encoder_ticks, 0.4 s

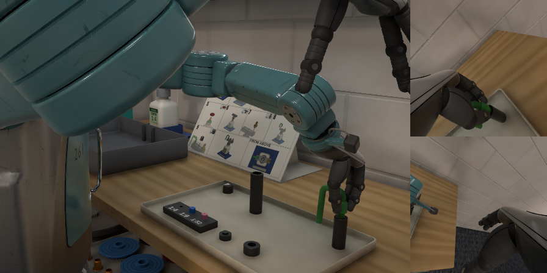R joints 119 60 -71 112 82 -96 50, 502 -281 334, 0 0 -100, 100 0 0, 96, tips 15 -12 123, 21 106 124, 4 106 125. L joints 97 -10 -94 57 52 -94 102, 610 -39 89, 0 1 -100, -83 -56 0, 11, tips 15 -33 124, 24 -58 125, 7 -59 125. Torso joints 230. Base. Camera 293 -714 381, 10 97 -23, 99 -10 1
3405,2735,1241,3325,2984,960,2615,96,15,-12,123,21,106,124,4,106,125,3157,1930,984,2692,2641,983,3204,11,15,-33,124,24,-58,125,7,-59,125,230,0,0,2048

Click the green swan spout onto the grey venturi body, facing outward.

3405,2735,1240,3325,2984,960,2615,96,15,-12,123,21,106,124,4,106,125,3183,1932,1007,2699,2652,958,3190,0,17,-50,118,23,-50,121,6,-50,121,230,0,0,2048
